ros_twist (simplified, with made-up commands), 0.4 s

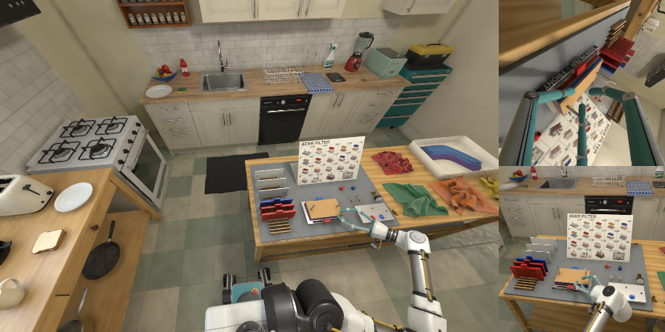R 369 -554 92, 65 65 -39, 27 27 92, 32, tips 0 -22 200, 19 12 199, -19 12 200. Base. Camera 89 -21 992, 60 -6 -79, -11 -99 -1

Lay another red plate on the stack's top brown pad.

twist: {linear: {x: -0.007, y: 0.001, z: 0.060}, angular: {x: 0.03, y: 0.22, z: -0.06}}
gripper: {position: 0.014}
thumb: {thumb_x: 0.000, thumb_y: 0.015, thumb_z: -0.004}
index: {index_x: -0.015, index_y: -0.010, index_z: -0.003}
middle: {middle_x: 0.018, middle_y: -0.011, middle_z: -0.006}
cmd_vel: {linear: {x: 0.000, y: 0.000}, angular: {z: 0.000}}
